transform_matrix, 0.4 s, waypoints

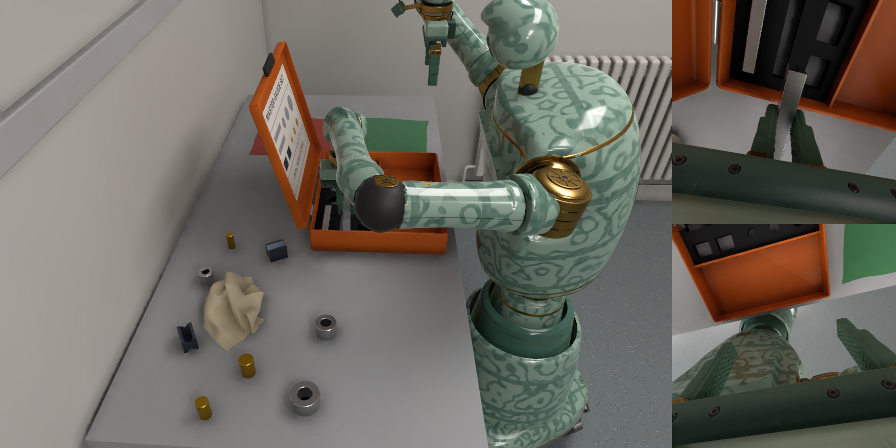R 294 -187 367, 0 0 -100, 0 -100 0, 110. L 481 43 126, -1 1 -100, -100 -4 1, 16. Base. Camera 413 1018 861, 8 -78 -62, -100 -8 -2
right matrix: 1.000 0.000 -0.002 0.294 0.000 -1.000 0.000 -0.187 -0.002 0.000 -1.000 0.367; gripper: 0.110
left matrix: 0.043 -0.999 -0.008 0.481 -0.999 -0.044 0.006 0.043 -0.006 0.007 -1.000 0.126; gripper: 0.016
base: 0.000 0.000 0.000

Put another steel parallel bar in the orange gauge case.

right matrix: 1.000 0.000 -0.001 0.294 0.000 -1.000 0.001 -0.187 -0.001 -0.001 -1.000 0.367
left matrix: 0.000 -1.000 -0.008 0.493 -1.000 0.000 0.006 -0.015 -0.006 0.008 -1.000 0.100; gripper: 0.000
